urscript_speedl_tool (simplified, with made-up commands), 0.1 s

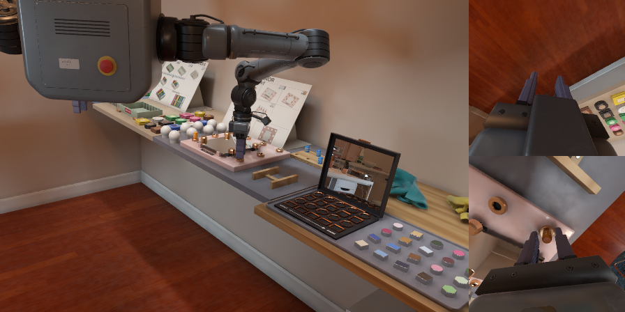R 45 486 1406, 0 100 0, -15 0 -99, 34. L -596 402 1619, 0 100 0, 18 0 98, 38. Base. Camera 543, 2 33 94, 100 -5 0

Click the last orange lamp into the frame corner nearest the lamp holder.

right: speedl(in_tool([0.109, -0.025, -0.097, 0.03, -0.01, -0.14]), a=5)
right: rq_move(163)
left: speedl(in_tool([0.000, 0.000, 0.000, 0.00, 0.00, 0.00]), a=5)
left: rq_move(152)
set_base([0.000, 0.000, 0.00])
